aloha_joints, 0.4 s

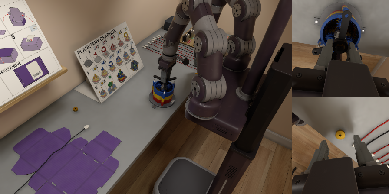R joints 36 15 52 108 1 6 -92, 270 -339 61, -1 1 -100, 82 -57 -2, 56. L joints -37 22 24 110 1 24 37, 331 -19 145, 0 0 -100, 1 -100 0, 33. Torso joints 795. Base. Camera -106 932 948, 37 -64 -67, -83 -55 7
[-0.649, 0.377, 0.426, 1.912, 0.010, 0.427, 0.649, 0.35, 0.622, 0.260, 0.909, 1.879, 0.012, 0.107, -1.603, 0.60, 0.795, 0.000, 0.000, 0.000]

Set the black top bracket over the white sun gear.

[-0.654, 0.399, 0.443, 1.905, -0.008, 0.386, 0.671, 0.26, 0.622, 0.261, 0.909, 1.879, 0.012, 0.107, -1.603, 0.60, 0.795, 0.000, 0.000, 0.000]
